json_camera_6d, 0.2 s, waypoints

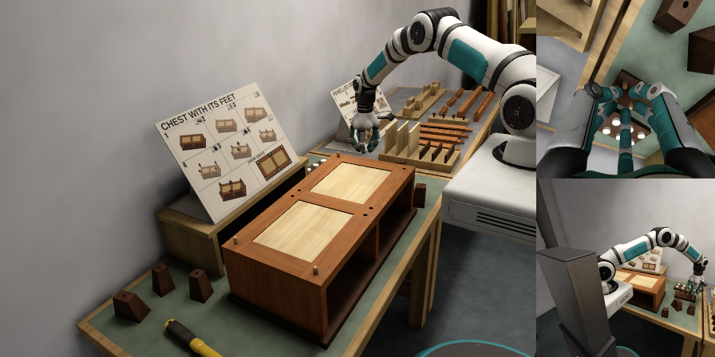R 376 -119 1493, 11 89 45, -85 31 -41, 27, tips 0 -21 147, 20 -6 147, 12 18 147, -13 17 147, -21 -7 147. Base. Camera 1457, -11 -88 -46
{"arm": {"position": [0.376, -0.119, 1.493], "rotation": [0.507, 0.339, -0.792, -0.855, 0.313, -0.413], "gripper": 0.027, "thumb": [0.000, -0.021, 0.147], "index": [0.020, -0.006, 0.147], "middle": [0.012, 0.018, 0.147], "ring": [-0.013, 0.017, 0.147], "little": [-0.021, -0.007, 0.147]}, "base": [0.000, 0.000, 0.000]}

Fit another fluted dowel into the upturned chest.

{"arm": {"position": [0.378, -0.106, 1.501], "rotation": [0.508, 0.344, -0.790, -0.855, 0.317, -0.412], "gripper": 0.027, "thumb": [0.000, -0.021, 0.147], "index": [0.021, -0.006, 0.147], "middle": [0.012, 0.018, 0.147], "ring": [-0.013, 0.018, 0.147], "little": [-0.021, -0.007, 0.147]}, "base": [0.000, 0.000, 0.000]}
